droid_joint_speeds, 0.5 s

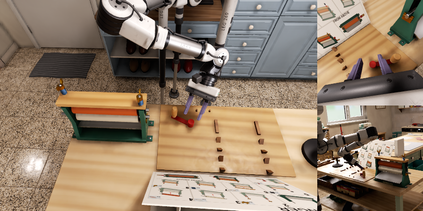R joints 24 101 -118 143 41 -94 134, 600 157 87, 68 -10 -73, -15 -99 0, 44. Torso joints 662. Base. Camera 1031 213 707, -55 -25 -80, -38 92 -2

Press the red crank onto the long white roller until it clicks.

[-0.06, -0.04, -0.08, -0.01, -0.10, -0.07, 0.06, 0.60, 0.000, 0.000, 0.000, 0.000]
